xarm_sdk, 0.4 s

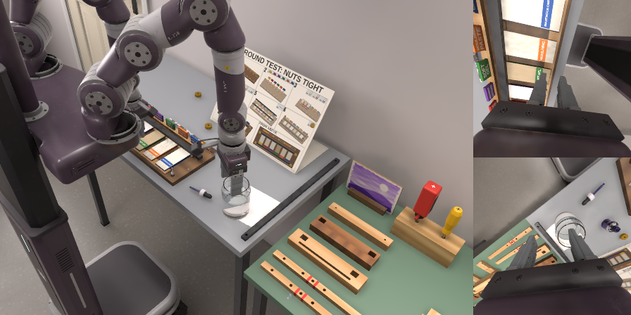R 248 -410 1001, 0 0 -100, 42 91 0, 63. L 236 18 918, -1 0 -100, -100 -1 1, 25. Base. Camera -330 -969 1828, 54 50 -68, 70 -72 2
right.set_servo_cartesian([247.9, -409.8, 1001.0, 179.8, -0.2, 155.4])
right.set_gripper_position(569)
left.set_servo_cartesian([236.0, 17.6, 918.2, 179.7, 0.2, -89.7])
left.set_gripper_position(222)
base.move(0.0, 0.0, 0.0)

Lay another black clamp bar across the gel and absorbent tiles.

right.set_servo_cartesian([325.0, -432.4, 972.3, 180.0, 0.0, 166.5])
right.set_gripper_position(415)
left.set_servo_cartesian([236.1, 17.0, 918.2, 179.6, 0.2, -89.7])
base.move(-0.2, -0.1, 0.0)
